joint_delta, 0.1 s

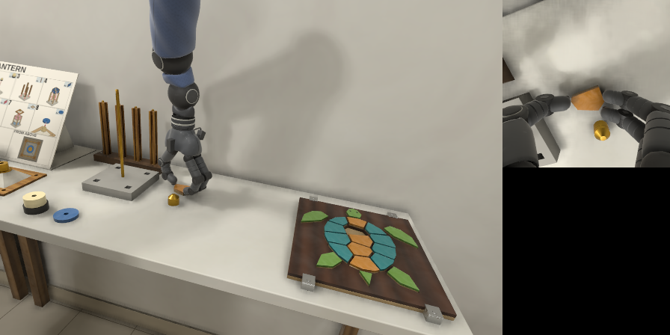R joints -37 133 -2 106 -37 20 -100, 649 -625 13, 1 0 -100, -63 -77 0, 48, tips 0 -36 158, 15 35 160, -15 34 160. Torso joints 640. Base. Camera -91 -711 409, 91 -13 -39, -9 -99 11

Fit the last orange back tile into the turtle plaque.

R499500501499500500500499t500502500i500498500m500498500 B500500500
